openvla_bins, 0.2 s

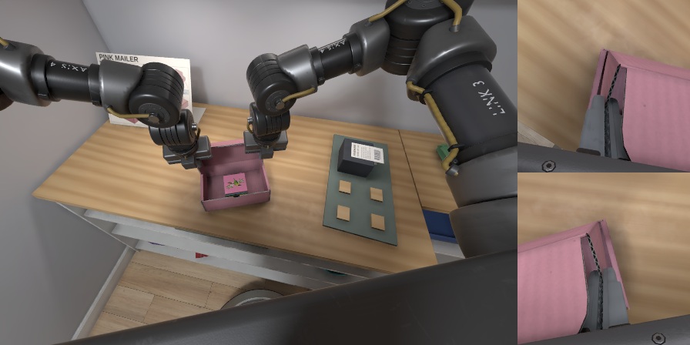R 12 -55 630, -5 31 95, 99 -10 8, 2. L -186 -27 609, -6 31 95, 98 -15 11, 2. Head -10 53. Camera 647, 0 -60 -80

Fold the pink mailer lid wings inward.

131 145 130 162 124 129 0 130 145 130 160 124 134 0 128 128
